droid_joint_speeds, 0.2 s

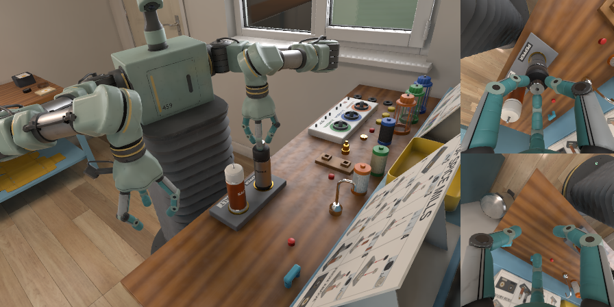R joints 105 44 -89 94 -123 124 71, 515 -259 235, 0 0 -100, -43 90 0, 60, tips 0 -38 146, 33 19 146, -33 19 146. L joints 93 32 -76 121 -125 127 125, 399 115 193, 0 0 -100, 17 99 0, 31, tips 0 23 147, 21 -11 147, -20 -12 146. Torso joints 324. Base. Camera 1023 -326 680, -73 39 -56, 54 84 -11

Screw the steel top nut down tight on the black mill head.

[0.00, 0.00, 0.00, 0.00, 0.00, 0.00, 0.00, 0.57, 0.000, 0.000, 0.000, 0.000, 0.000, 0.000, 0.000, 0.000, 0.000, 0.00, 0.00, 0.00, 0.00, 0.00, 0.00, 0.00, 0.85, 0.000, -0.024, 0.000, -0.025, 0.011, -0.005, 0.013, 0.008, 0.000, 0.000, 0.000, 0.000, 0.00]
